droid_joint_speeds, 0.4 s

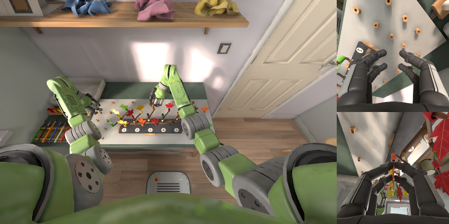R joints -20 28 35 43 161 131 -40, 563 102 1021, -15 45 -88, -94 -34 -2, 0, tips 18 -4 146, 18 9 146, -18 6 147, -18 -7 147. L joints 38 30 29 46 143 134 -49, 549 496 984, 12 -17 -98, 81 59 0, 27, tips 19 21 147, 18 -22 147, -18 -21 147, -18 21 147. Torso joints 795. Base. Head 0 57. Camera 105 3 1629, 54 0 -84, 0 -100 0

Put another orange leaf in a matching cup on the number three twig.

[0.00, 0.00, 0.00, 0.00, 0.00, 0.00, 0.00, 0.98, 0.000, -0.015, 0.004, 0.000, 0.017, 0.003, 0.000, 0.018, 0.005, 0.000, -0.018, 0.005, 0.00, 0.00, 0.00, 0.00, 0.00, 0.00, 0.00, 0.78, 0.000, 0.000, 0.000, 0.000, 0.000, 0.000, 0.000, 0.000, 0.000, 0.000, 0.000, 0.000, 0.000, 0.000, 0.000, 0.000, 0.00, 0.00]
